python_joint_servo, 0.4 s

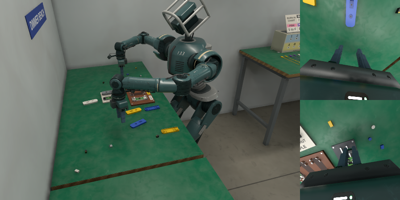R joints 108 93 -107 124 -91 92 50, 320 -406 872, 0 -1 -100, -34 -94 1, 13. L joints 94 28 -92 69 -87 91 -140, 573 173 892, 0 0 -100, 1 100 0, 43. Torso joints 302. Base. Camera 906 1101 1560, -41 -76 -50, -87 49 -2
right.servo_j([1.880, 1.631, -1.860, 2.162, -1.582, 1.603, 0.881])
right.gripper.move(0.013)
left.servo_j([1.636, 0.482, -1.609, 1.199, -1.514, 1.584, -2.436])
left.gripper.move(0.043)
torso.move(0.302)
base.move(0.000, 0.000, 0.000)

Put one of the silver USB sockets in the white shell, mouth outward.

right.servo_j([1.880, 1.272, -1.903, 2.226, -1.530, 1.484, 1.259])
right.gripper.move(0.008)
left.servo_j([1.636, 0.483, -1.608, 1.198, -1.513, 1.584, -2.436])
